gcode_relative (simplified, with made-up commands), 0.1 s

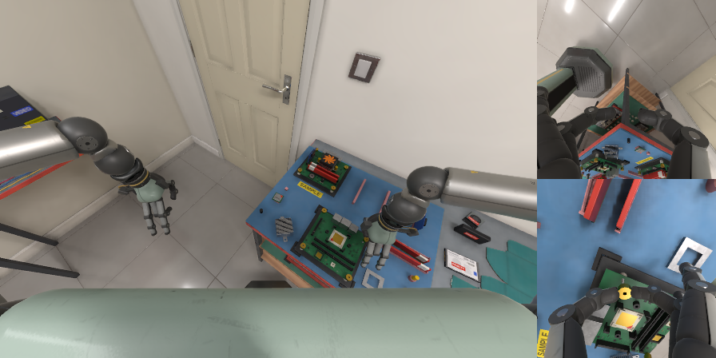R 316 -340 60, -6 0 -100, -99 12 6, 13, tips 0 -18 128, 23 80 145, 0 12 131, -23 78 145. L 419 332 136, -1 -18 -98, 100 1 -1, 27, tips 0 24 129, 23 -102 129, 0 -21 130, -23 -102 129. Base. Head 0 54. Camera 127 0 692, 58 0 -81, 0 -100 0

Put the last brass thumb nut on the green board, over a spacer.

T1 G91 G1 X0.0 Y0.0 Z0.0 A0.0 B0.0 C0.0 S0.3
T2 G91 G1 X0.0 Y0.0 Z0.0 A0.0 B0.0 C0.0 S27.3
